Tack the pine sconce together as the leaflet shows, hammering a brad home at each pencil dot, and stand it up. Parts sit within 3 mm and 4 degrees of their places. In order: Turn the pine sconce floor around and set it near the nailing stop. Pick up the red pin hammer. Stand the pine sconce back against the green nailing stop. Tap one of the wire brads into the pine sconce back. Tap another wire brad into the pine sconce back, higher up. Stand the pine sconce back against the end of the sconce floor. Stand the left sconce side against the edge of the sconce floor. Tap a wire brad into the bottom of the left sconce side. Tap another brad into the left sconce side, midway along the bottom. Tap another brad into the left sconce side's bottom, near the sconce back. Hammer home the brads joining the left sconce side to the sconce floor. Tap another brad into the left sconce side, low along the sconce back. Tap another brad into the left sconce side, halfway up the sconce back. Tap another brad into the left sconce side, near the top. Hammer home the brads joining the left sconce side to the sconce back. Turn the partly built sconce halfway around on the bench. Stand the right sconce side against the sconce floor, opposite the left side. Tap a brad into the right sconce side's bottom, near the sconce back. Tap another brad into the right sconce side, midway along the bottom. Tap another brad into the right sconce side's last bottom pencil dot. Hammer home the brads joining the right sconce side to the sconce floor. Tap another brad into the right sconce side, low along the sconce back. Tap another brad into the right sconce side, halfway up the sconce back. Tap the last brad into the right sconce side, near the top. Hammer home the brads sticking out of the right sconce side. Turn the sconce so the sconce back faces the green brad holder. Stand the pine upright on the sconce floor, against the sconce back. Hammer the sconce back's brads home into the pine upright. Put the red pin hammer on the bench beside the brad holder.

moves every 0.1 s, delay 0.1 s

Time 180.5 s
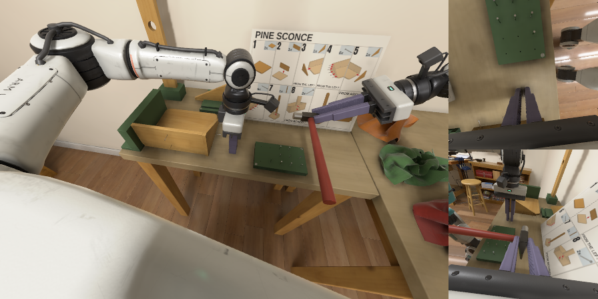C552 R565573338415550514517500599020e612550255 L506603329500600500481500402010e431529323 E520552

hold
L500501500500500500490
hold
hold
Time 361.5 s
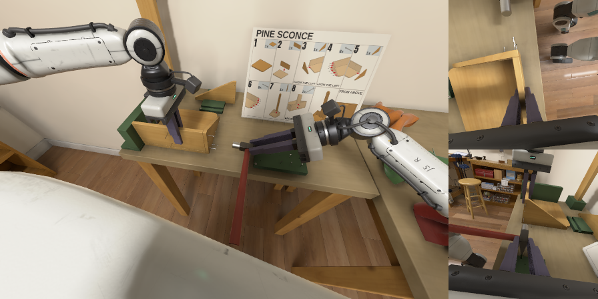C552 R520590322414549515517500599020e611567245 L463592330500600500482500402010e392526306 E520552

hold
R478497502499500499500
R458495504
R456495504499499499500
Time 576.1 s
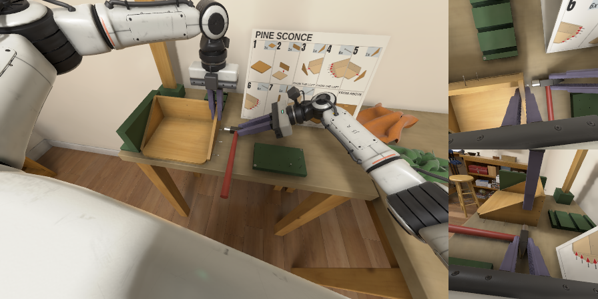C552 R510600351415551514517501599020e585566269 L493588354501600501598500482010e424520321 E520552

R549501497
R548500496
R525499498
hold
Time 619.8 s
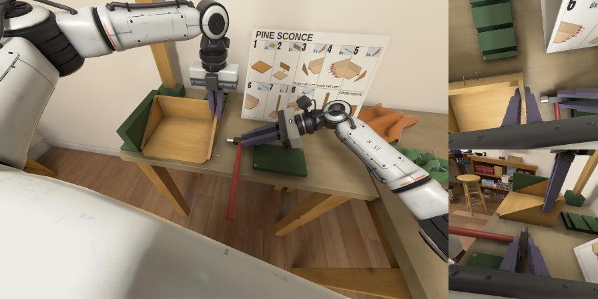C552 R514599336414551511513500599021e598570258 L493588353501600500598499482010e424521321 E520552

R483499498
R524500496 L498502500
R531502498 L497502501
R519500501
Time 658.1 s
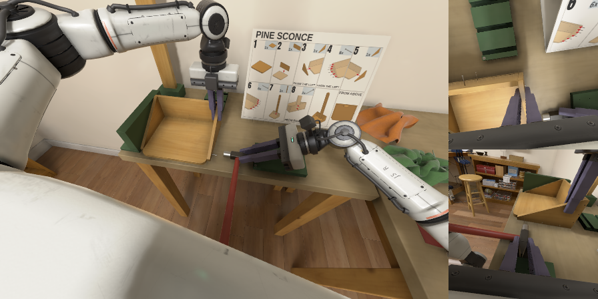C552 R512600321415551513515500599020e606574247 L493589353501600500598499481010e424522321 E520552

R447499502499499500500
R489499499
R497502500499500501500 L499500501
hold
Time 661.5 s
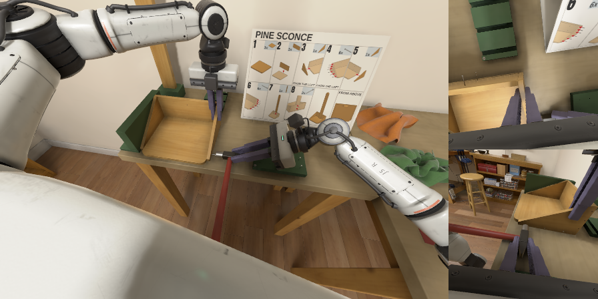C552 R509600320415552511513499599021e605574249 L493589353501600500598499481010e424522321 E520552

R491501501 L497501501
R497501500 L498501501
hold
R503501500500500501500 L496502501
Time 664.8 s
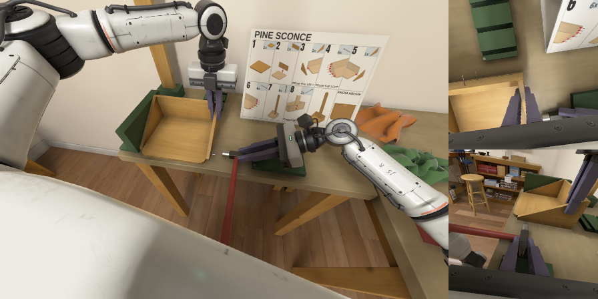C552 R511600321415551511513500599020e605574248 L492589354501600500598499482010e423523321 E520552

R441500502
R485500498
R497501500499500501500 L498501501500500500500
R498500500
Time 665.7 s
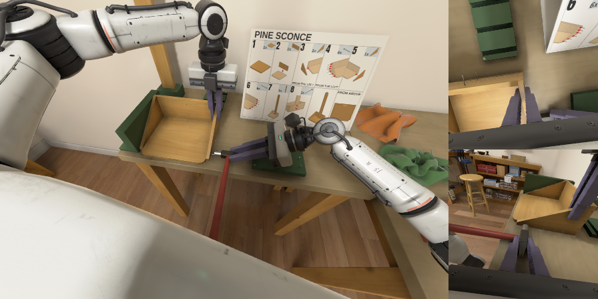C552 R505600322415551511513500599020e602574251 L492589354501600500598499482010e423523321 E520552

R519499498499500501500
R506499499
hold
hold
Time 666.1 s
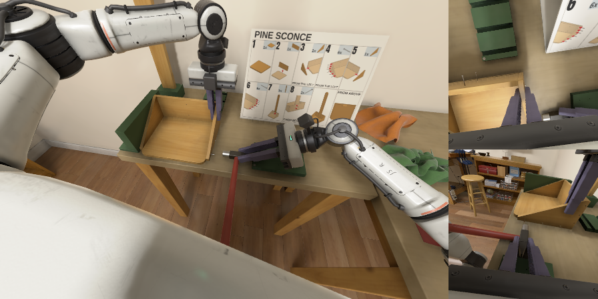C552 R511600321414551511513500599020e605574248 L492589353501600500598499482010e423523321 E520552

R465500501
R441499501
R485499498
R522499496
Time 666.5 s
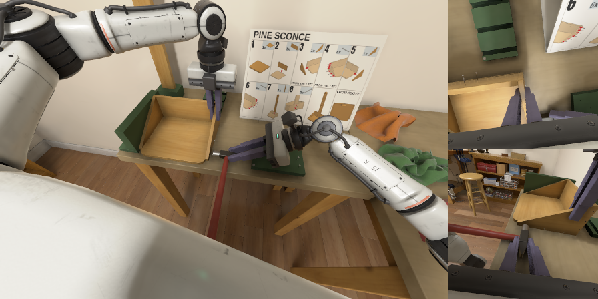C552 R503600322416553511513500599021e600574253 L491589354500600500598500482010e422523321 E520552

R528501499 L496502500
R517500501 L496502500
R502499502
hold
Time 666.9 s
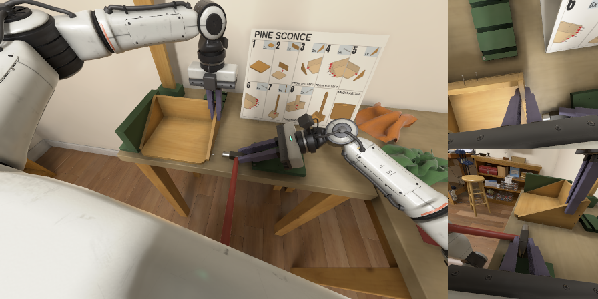C552 R511600321414550511513500599020e605574248 L492589353501600500598499481010e423523321 E520552

hold
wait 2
R500500500
R481500501
R447499502
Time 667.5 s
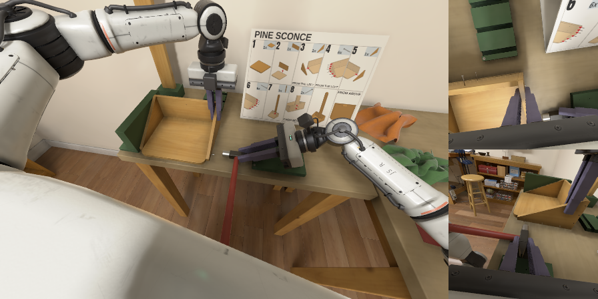C552 R511600322415551511513500599020e605574249 L492589353501600500598499482010e423523321 E520552

R460498499
R499500500499500500500 L499500500
L499500501
hold
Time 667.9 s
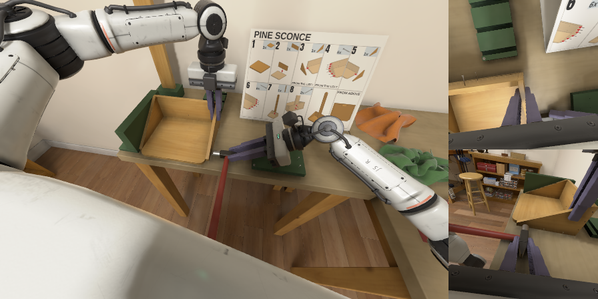C552 R504600322416553511513500599020e602573252 L492589353501600500598499482010e423523321 E520552

hold
hold
R500500500 L498501501
R513499499500500502500 L497501500
R526499497 L496502500
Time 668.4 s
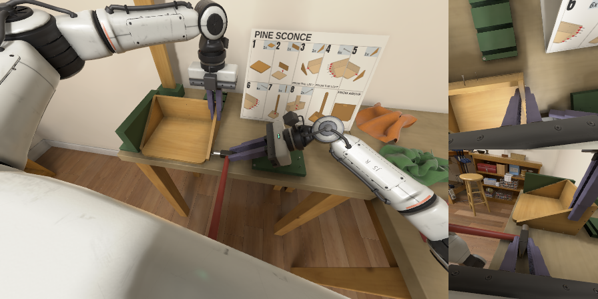C552 R504600322415552511513500599020e601574252 L492589354501600500598499482010e423523321 E520552

R521499497
R507499499499500501500
L496502500
hold
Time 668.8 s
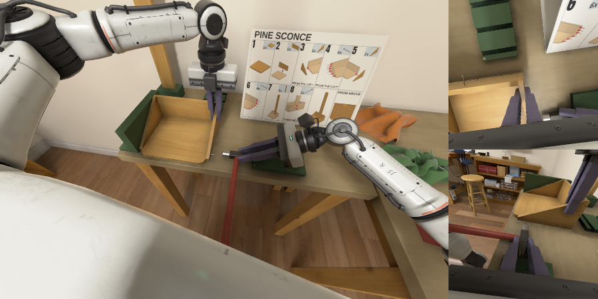C552 R512600321414551511513500599020e605574248 L492589354501600500598499482010e423523321 E520552

R499499500
hold
R480499501
R446500502
R459499500
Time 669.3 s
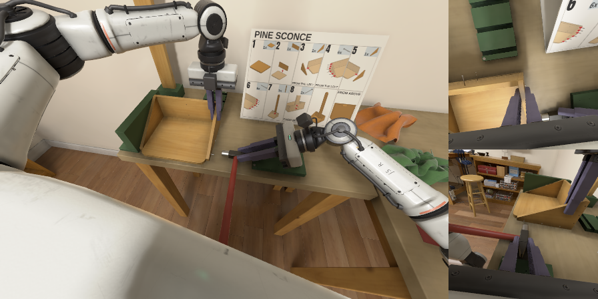C552 R508600322414550511513500599020e603574250 L492589354501600500598499482010e423523321 E520552

R499500500499500500500 L499500500
hold
hold
R498500500 L498500501
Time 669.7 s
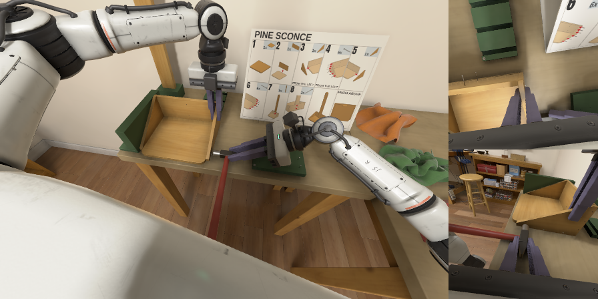C552 R504600322415552511513500599020e601574252 L492589353501600500598499482010e423523321 E520552

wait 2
R510500499499500501500 L497501501
R525499498500501502500
R524499498 L496501500
R511499499
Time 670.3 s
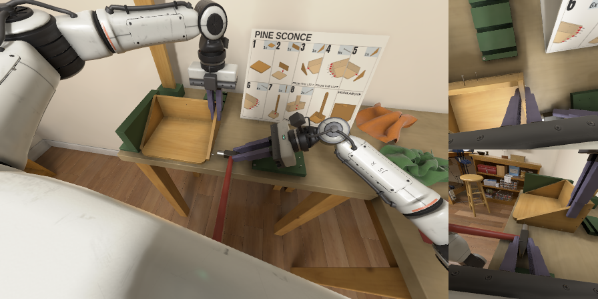C552 R509600322415551512514500599020e604574249 L492589353501600500598499482010e423523321 E520552

hold
hold
R463500501
R438500501499501501500
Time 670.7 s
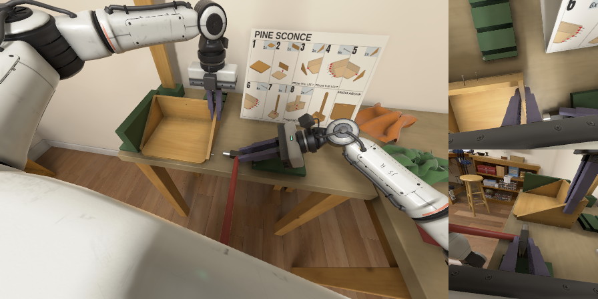C552 R512600322415551512514500599020e605574248 L492589353501600500598499482010e423523321 E520552

R483499497
R497501500499500500500 L499500500500500500500
hold
R498500499
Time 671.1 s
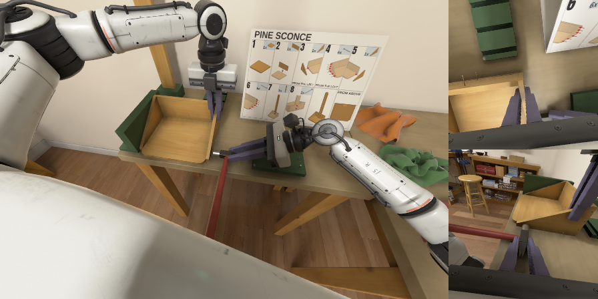C552 R503600322415551512514500599021e601575251 L492589353501600500598499482010e423523321 E520552

hold
hold
R514500498499500501500 L497501500
R528499497 L496501500500500501500
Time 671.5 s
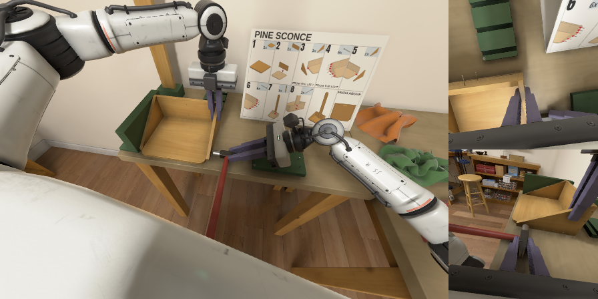C552 R503600322415551512514500599020e602575251 L492589353501600500598499482010e423523321 E520552

R523499498
hold
hold
hold
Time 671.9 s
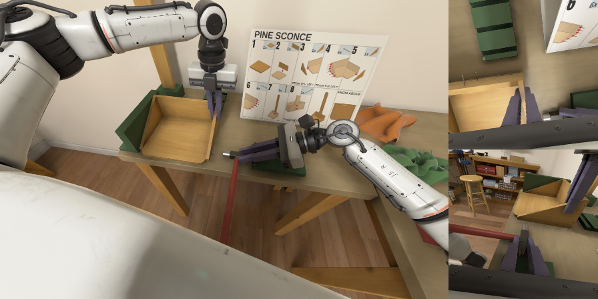C552 R512600321415551512514500599020e605574248 L492589353501600500598499482010e423523321 E520552

R463499502499499501500
R438499502
R483499499499499500500
R524499496
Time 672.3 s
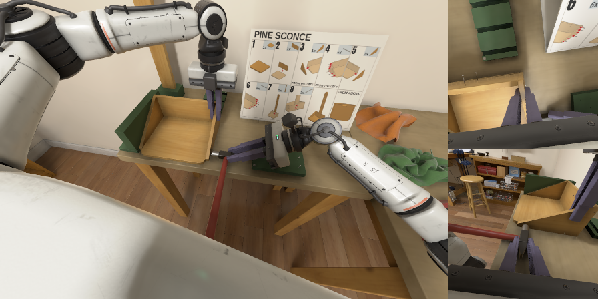C552 R502600322415552511513501599021e600574253 L491589354500600501598500482010e422523321 E520552

R531501499 L496501501500499500500
R519500502 L496502501
R504499503
R500499501
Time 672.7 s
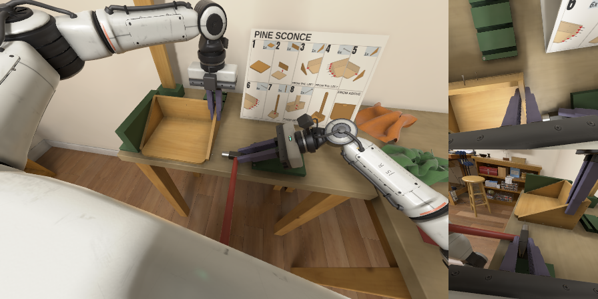C552 R511600321414550510512501599020e604574248 L492589353501600500598499482010e423523321 E520552

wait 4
R500499500
hold
hold
R465499501
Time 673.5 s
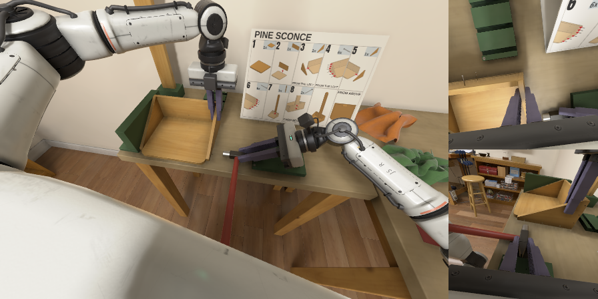C552 R511600321414550511512500599020e605574249 L492589353501600500598499482010e423523321 E520552

R441499502
R483499499 L496501500
R497501500499500501500 L499500500500500500500
R498501499
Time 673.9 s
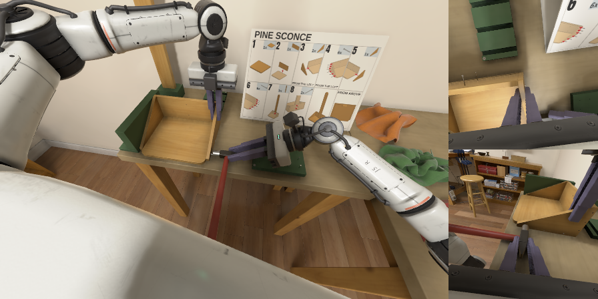C552 R503600322415551511512500599021e601575252 L492589353501600500598499482010e423523321 E520552

hold
hold
hold
R515499500 L497501500
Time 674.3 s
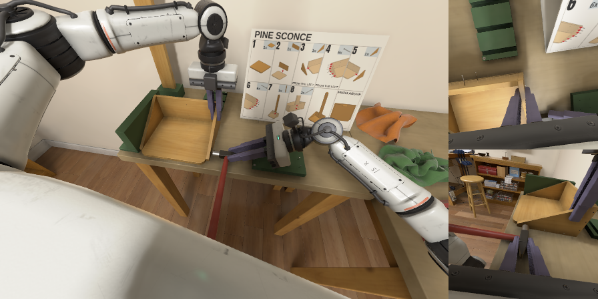C552 R503600322414551511513500599020e601575252 L492589353501600500598499482010e423523321 E520552

R530499500499500500500 L497501500500500501500
R524499500
L496501500
hold
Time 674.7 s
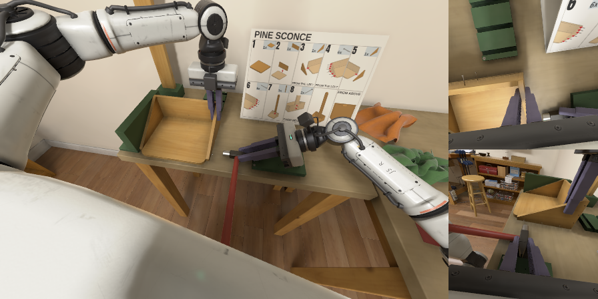C552 R512600322414551510512501599020e604574249 L492589353501600500598499482010e423523321 E520552

hold
R465499501
R440500501
R482499498
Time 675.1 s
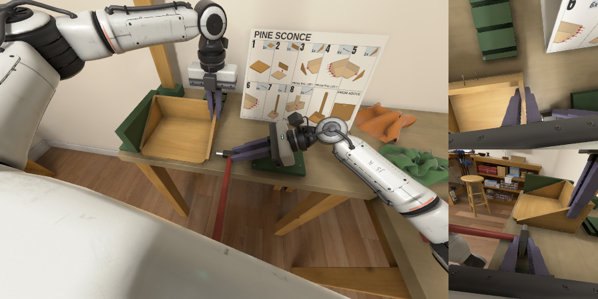C552 R503600322415551510512501599021e602574251 L491589353501600500598500482010e423523321 E520552

R498501500499500501500 L499500500500500500500
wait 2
R498500500499500500500
hold
R502500499
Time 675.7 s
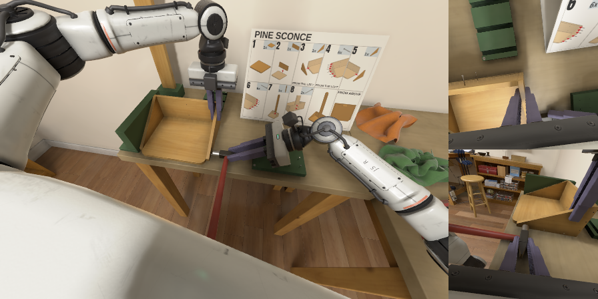C552 R503600322415551510512501599020e601575252 L492589353501600500598499482010e423523321 E520552

R517499499 L497501500
R530498499500501500500 L496501500500500501500
R521498500
R506499500
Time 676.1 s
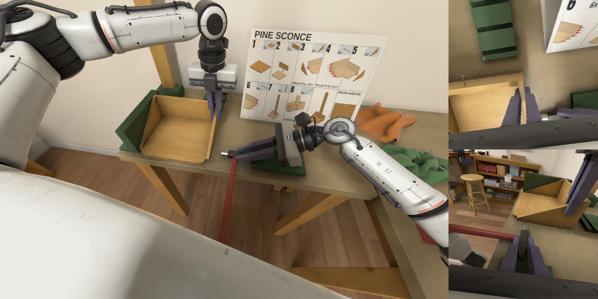C552 R511600322415551511513500599020e604574249 L492589353501600500598499482010e423523321 E520552

hold
hold
R464499501
R439499501499499501500
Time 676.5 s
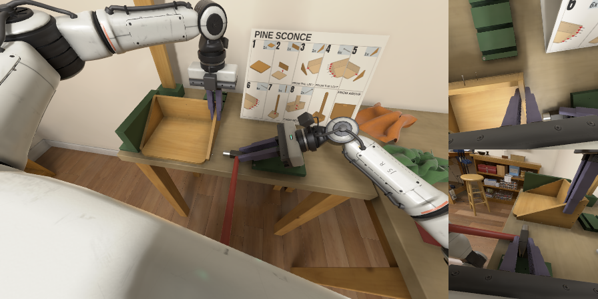C552 R510600322415551512514500599020e605574249 L492589353501600500598499482010e423523321 E520552

R482499498
R524498496
R532501498
R520499501
